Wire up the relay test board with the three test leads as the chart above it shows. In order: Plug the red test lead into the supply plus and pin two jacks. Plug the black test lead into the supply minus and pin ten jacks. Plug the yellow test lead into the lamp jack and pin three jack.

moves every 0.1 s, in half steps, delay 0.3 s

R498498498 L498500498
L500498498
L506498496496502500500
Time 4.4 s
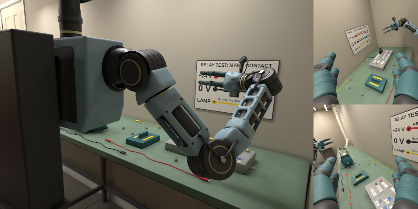C510 R557515460455507589587526542112t519434631i519566631m481566631r481434631e533556373 L421506522600507498496526404112t519566631i519434631m481434631r481566631e363561473

L516496493488506501500e509498509
R500500498 L527494488478510502500e515498517
L541492483466516502500e522496525
L554490476456520505500e526494532
L566486469449524510500e533490540
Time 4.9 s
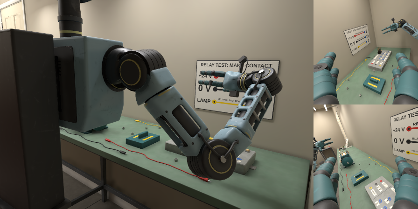C510 R557515460455507589587526542112t519434631i519566631m481566631r481434631e533556373 L423506521600507496494522403112t519566631i519434631m481434631r481566631e364560474

L575484461441526516500e539488545
L583482450436528525500e544482549
L590484439430530535500e548476553
L593484429425530545500e552470556
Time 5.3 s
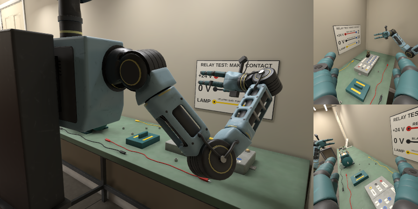C510 R557515460455507589587526542112t519434631i519566631m481566631r481434631e533556373 L433504517598508481481495402112t519566631i519434631m481434631r481566631e368559479

L594488419424528558500e554464558
L594492409425524570500e556456560
L589500401430518583500e558448560
L581512398435510597500e558440558
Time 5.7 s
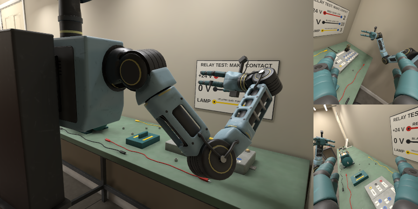C510 R557515460455507589587526542112t519434631i519566631m481566631r481434631e533556373 L449502506590516459472449419112t519566631i519434631m481434631r481566631e376555488

L571522397443498606500
L561534399452486616500
L549548404463472623500
L538562413475460626500e551416540
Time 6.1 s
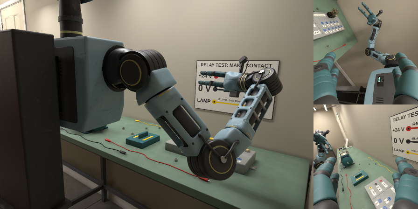C510 R557515460455507589587526542112t519434631i519566631m481566631r481434631e533556373 L465503488570536439502413451112t519566631i519434631m481434631r481566631e386547499

L527576426491446627500e545406537
L516588439509436624500e544396533
L503598454526430614500e544390525
L490604475543432599500e541388517
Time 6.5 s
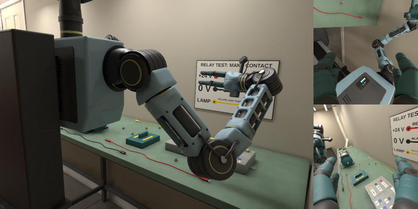C510 R557515460455507589587526542112t519434631i519566631m481566631r481434631e533556373 L473513472542565437569432476112t519566631i519434631m481434631r481566631e396533507

L478604496556438582500e541394507
Re502500504 L467598520565444568500e536396499
L459588541568448555500e533400492
L452574562570450547500e525406488
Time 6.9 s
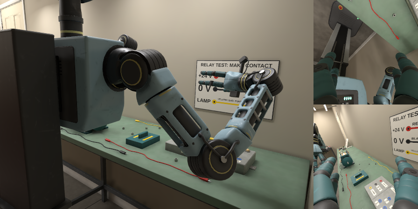C510 R557516460455507589587526542112t519434631i519566631m481566631r481434631e533556373 L473531465508592461600494507112t519566631i519434631m481434631r481566631e404515512

L447558574569452539500e519412485
L446542580566454531500e513420483
L448528582562458524500e511428481
L451516578555464518500e509440481
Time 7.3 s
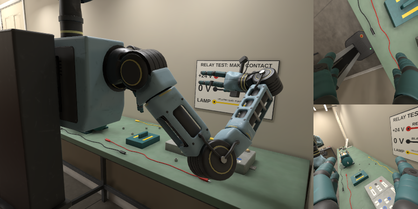C510 R557515460455507589587526542112t519434631i519566631m481566631r481434631e533556373 L466546474481598499590518541112t519566631i519434631m481434631r481566631e409497511

L457508569547470513500e505450484
L462502557539476509500e503462486
L471498542528482506500e503472488
L480498526518488505500e503482492
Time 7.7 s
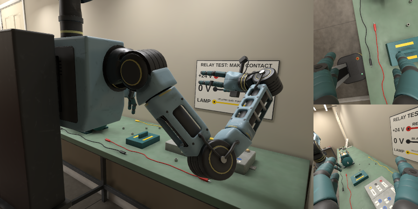C510 R557515460455507589587526542112t519434631i519566631m481566631r481434631e533556373 L457551489463589527573510567112t519566631i519434631m481434631r481566631e411484508

hold
hold
hold
hold
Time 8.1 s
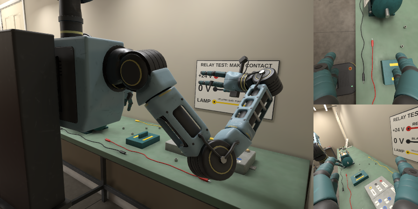C510 R557515460455507589587526542112t519434631i519566631m481566631r481434631e533556373 L452551496457582537565501576112t519566631i519434631m481434631r481566631e411479506

hold
hold
L494498498
hold
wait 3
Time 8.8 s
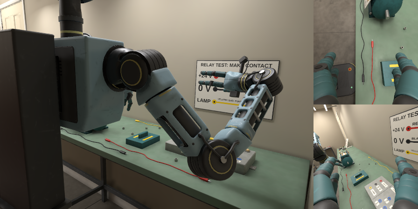C510 R557516460455507589587526542112t519434631i519566631m481566631r481434631e533556373 L452551496456582537565500576112t519566631i519434631m481434631r481566631e411478506

R494498502
R487496509496496502500
R474494524490492507500
R459492539485488509500e520488525
R444490552477484514500e525484536
R426490563469482514500e531478546
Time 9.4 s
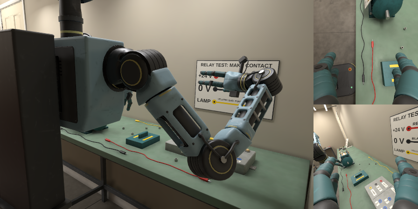C510 R557515460454507589587526543112t519434631i519566631m481566631r481434631e533556374 L452551496456582537565500576112t519566631i519434631m481434631r481566631e411478506

R413492568459480515500e538468549
R399496571451482514500e542460553
R391504568443486510500
R384514564434492507500
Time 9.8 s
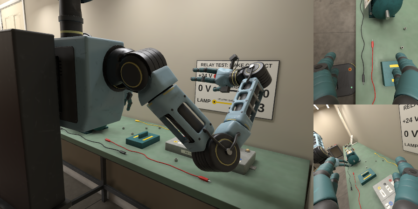C510 R548514469446514583580538546112t519434631i519566631m481566631r481434631e537553379 L452551496456582537565500576112t519566631i519434631m481434631r481566631e411478506

R388528554428500501500e542434559
R397542543423510493500e542426555
R414556532421522486500e540418549
R437568519422536479500e537410541
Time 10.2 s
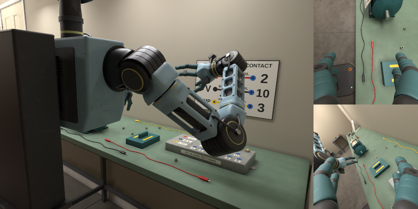C510 R530516481436536569573558537112t519434631i519566631m481566631r481434631e544545389 L452551496456582537565500576112t519566631i519434631m481434631r481566631e411478506

R462576507426550473500e532408534
R492582495431560467500e528406526
R517582485441568460500e520408525
R540578475451572455500e517410513
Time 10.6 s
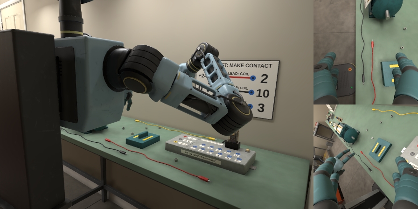C510 R514525488446568550578562500112t519434631i519566631m481566631r481434631e551532398 L452551496456582537565500576112t519566631i519434631m481434631r481566631e411478506

R560570468460576451500e511416511
R577560460470576450500e508420503
R589546456480576449500e506426500
R595534453490572451500e502428494
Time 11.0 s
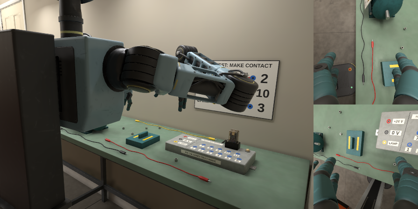C510 R516541486480592533579535449112t519434631i519566631m481566631r481434631e556516401 L452551496456582537565500576112t519566631i519434631m481434631r481566631e411478506

R595522451497568454500e501438490
R593512451501562458500e499446488
R583504452503554464500e499456486
R571500457506544468500e497462488
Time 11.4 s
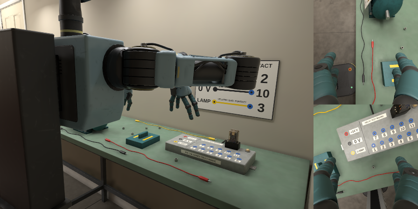C510 R532550479521596519552505415112t519434631i519566631m481566631r481434631e557502401 L452551496456582537565500576112t519566631i519434631m481434631r481566631e411478506

R558496464506536473500e497468490
R542496471505526480500e498478494
R527496480503518486500e498484498
hold
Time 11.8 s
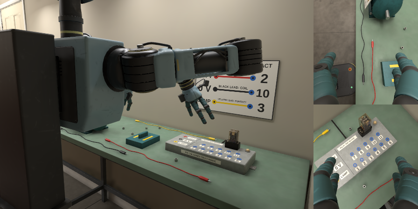C510 R549552470548587509521499402112t519434631i519566631m481566631r481434631e557494398 L452551496456582537565500576112t519566631i519434631m481434631r481566631e411478506

hold
hold
hold
hold
